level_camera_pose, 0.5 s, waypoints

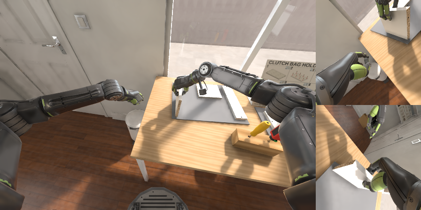R 128 468 527, 4 95 30, -99 0 14, 14, tips 15 28 125, 24 57 126, 6 57 126, -10 40 66, -21 39 59. L -124 480 432, 0 100 0, -34 0 -94, 0, tips 32 -78 94, 29 -110 121, 5 -40 64, -10 -37 59, -22 -37 55. Base. Head 0 47. Camera 607, 0 74 68, 100 0 0
R532617382504595530401500514014t500500500i500500500m500500500r500500500l500500500 L469620358500600500466500406000t500500500i500500500m500500500r500500500l500500500 B500500500 E500500

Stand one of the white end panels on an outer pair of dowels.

R532617382504595530401500514000t502518494i498491497m499492497r500500497l500500497 E499500
